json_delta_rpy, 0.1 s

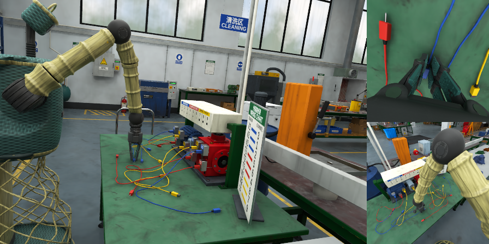R 592 -51 22, -1 -10 -99, 100 -5 0, 13. Base. Camera 390 -1522 533, 31 93 -18, 95 -29 10

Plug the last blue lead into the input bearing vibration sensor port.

{"arm": {"position": {"x": 0.2, "y": -0.2, "z": 3.4}, "grip": 0.00}}
